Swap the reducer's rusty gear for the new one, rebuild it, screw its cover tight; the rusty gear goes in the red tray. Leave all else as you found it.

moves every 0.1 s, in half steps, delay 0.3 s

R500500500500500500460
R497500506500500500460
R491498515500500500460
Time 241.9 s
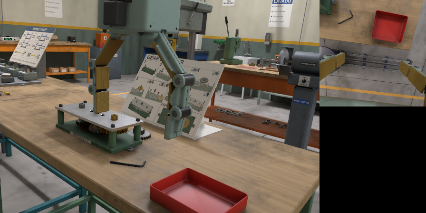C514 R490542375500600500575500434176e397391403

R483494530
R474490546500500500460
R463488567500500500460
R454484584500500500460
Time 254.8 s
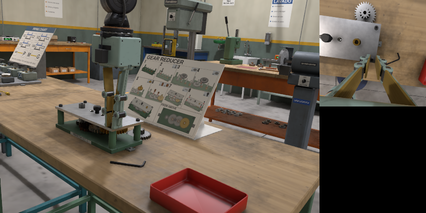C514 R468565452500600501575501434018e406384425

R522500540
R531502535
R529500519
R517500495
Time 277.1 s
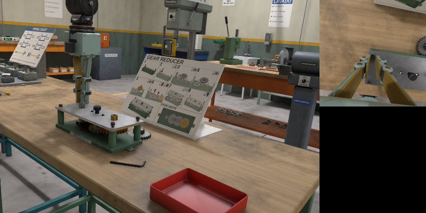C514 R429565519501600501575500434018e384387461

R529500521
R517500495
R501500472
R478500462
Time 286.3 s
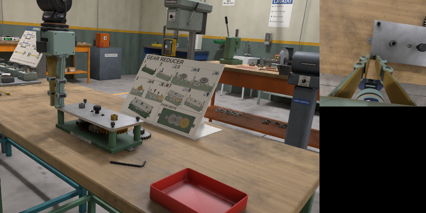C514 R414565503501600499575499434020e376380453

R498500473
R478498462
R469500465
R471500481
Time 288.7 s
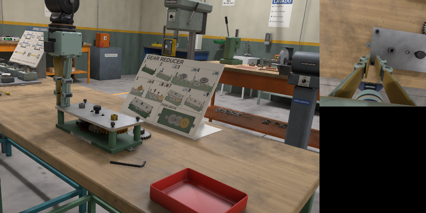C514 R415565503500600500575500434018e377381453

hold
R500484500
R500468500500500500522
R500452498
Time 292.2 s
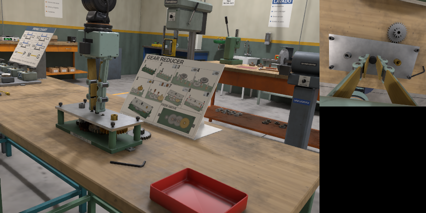C514 R450561488500600500575500434025e393383442

R524462488
R548488480
R568494469
R587496462
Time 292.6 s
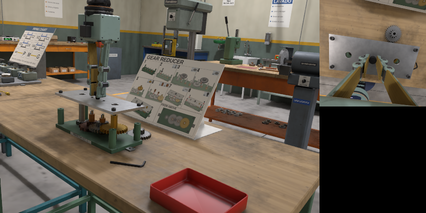C514 R452548487500600500575500434025e388379436

R594498457
R597498453
R597498453
R597498455
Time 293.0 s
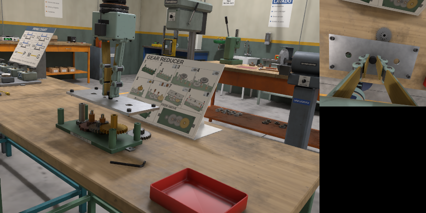C514 R468548480498600501575502434025e399382434

R599498456
R599498456
R597498453
R599498454
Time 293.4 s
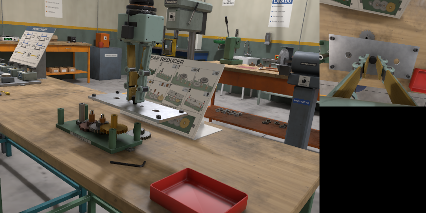C514 R489549470498600501575502434025e412388430

R599498456
R598498458
R594498459
R579498462
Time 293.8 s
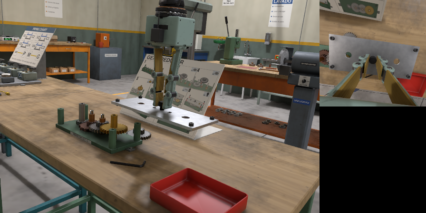C514 R511550460498600501575502434025e425396427

R561502472
R537520484
R517540493
R506568499
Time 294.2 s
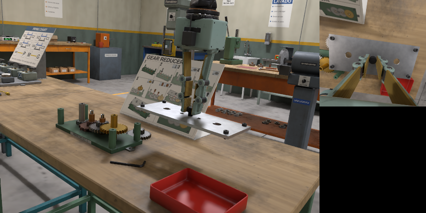C514 R530550451498600501575502434025e436403423

R500586500
R498592502
R498578502
R500552502
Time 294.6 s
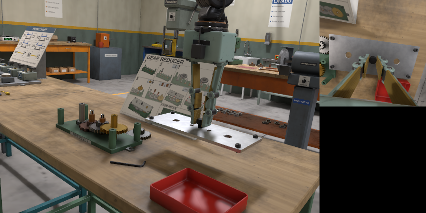C514 R534563450500600500575500434025e443409425

R498530502
R498512500
R498502500
hold
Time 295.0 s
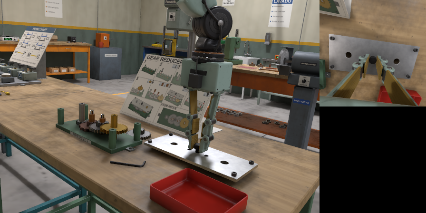C514 R534579450500600500575500434025e449416426

hold
R500496500
hold
R500502500500500500514
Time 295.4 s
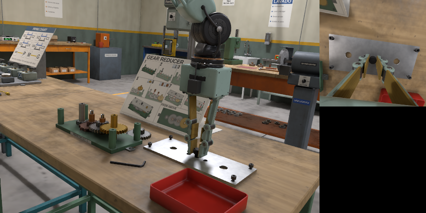C514 R533581450500600500575500434025e449416426

hold
hold
hold
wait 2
R500486500
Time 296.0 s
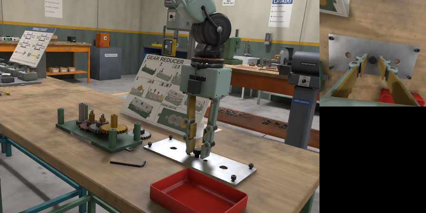C514 R533581450500600500575500434039e449417426

R500468500
R498438500
R498418500500500500494
R498412500
R498422502
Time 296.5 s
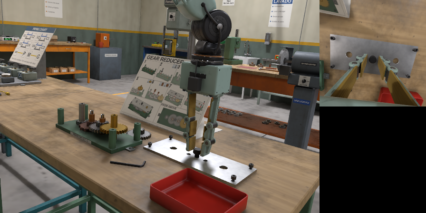C514 R533576450500600500575500434039e446413426

R487450506
R471474514
R449494524
R430500531
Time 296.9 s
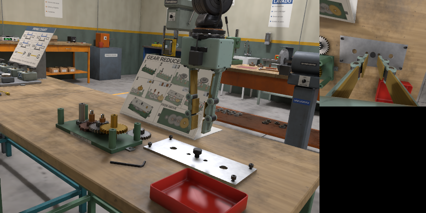C514 R533558450501600501575499434033e438405424

R415502537
R408502540
R404502541
R406504541
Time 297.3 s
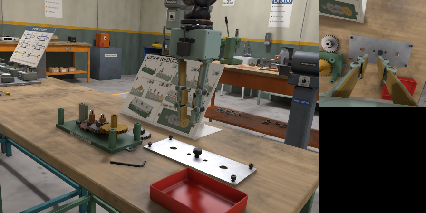C514 R520557455501600500575499434033e429399427

R406504541
R404504541
R404504541
R404504541
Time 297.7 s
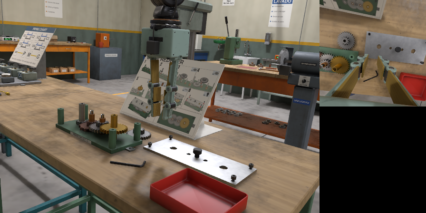C514 R500558464502600500575498434033e417392431

R404502541
R406502541
R413504538
R421504534
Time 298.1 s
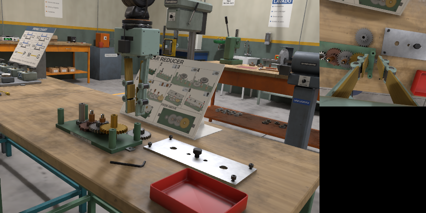C514 R479559473502600500575498434033e406386436

R439504526
R458504519
R480512511
R491524503
